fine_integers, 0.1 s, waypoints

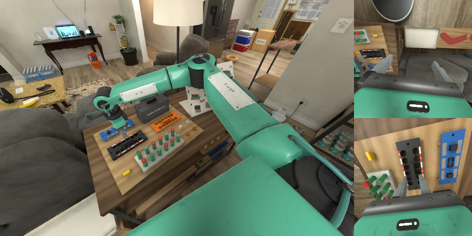R 583 29 116, -1 0 -100, 97 24 -1, 32. L 405 351 366, 0 0 -100, 0 100 0, 110. Base. Head -28 45. Camera 127 -36 598, 62 -33 -71, -46 -89 0
58279,2899,11563,-19324,-24668,27,3198,40475,35097,36576,5,-31391,31,11000,0,0,0,-4806,7848

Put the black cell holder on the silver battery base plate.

58195,2848,8073,-19319,-24670,36,3233,40464,35122,36572,5,-31401,16,11000,10,64,0,-4785,7847
